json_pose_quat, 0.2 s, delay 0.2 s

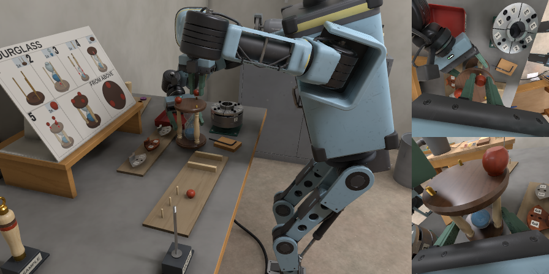R 457 104 71, -50 72 -48, 82 57 -1, 88. L 431 79 186, 1 0 -100, -98 21 -1, 23. Base. Camera 198 1089 559, 17 -87 -47, -98 -20 1
{"right": {"position": [0.457, 0.104, 0.071], "rotation": [0.454, -0.399, -0.762, -0.234], "gripper": 0.088}, "left": {"position": [0.431, 0.079, 0.186], "rotation": [0.002, -0.630, 0.777, -0.003], "gripper": 0.023}, "base": [0.000, 0.000, 0.000]}

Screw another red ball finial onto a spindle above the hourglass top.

{"right": {"rotation": [0.454, -0.398, -0.762, -0.234], "gripper": 0.081}, "left": {"position": [0.432, 0.080, 0.178], "gripper": 0.015}}
